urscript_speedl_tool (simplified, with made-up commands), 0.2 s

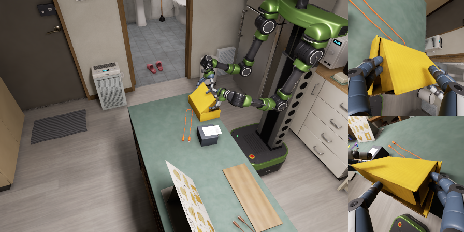R 207 1088 1427, -34 62 -70, -69 34 64, 97, tips 0 -58 145, 12 57 147, -12 55 147. L 230 1074 1280, -63 69 35, -25 -61 75, 96, tips 0 57 145, 12 -56 147, -12 -56 147. Base. Camera 2064, -1 69 72, 100 2 0

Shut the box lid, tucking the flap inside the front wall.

right: speedl(in_tool([-0.037, 0.013, 0.018, -0.06, 0.02, -0.23]), a=5)
right: rq_move(89)
right: set_thumb([0.000, 0.000, 0.000])
right: set_index([0.000, 0.000, 0.000])
right: set_middle([0.000, 0.000, 0.000])
left: speedl(in_tool([-0.035, -0.025, 0.015, -0.07, 0.30, 0.41]), a=5)
left: rq_move(65)
left: set_thumb([0.000, 0.000, 0.000])
left: set_index([0.000, 0.000, 0.000])
left: set_middle([0.000, 0.000, 0.000])
set_base([0.000, 0.000, 0.00])
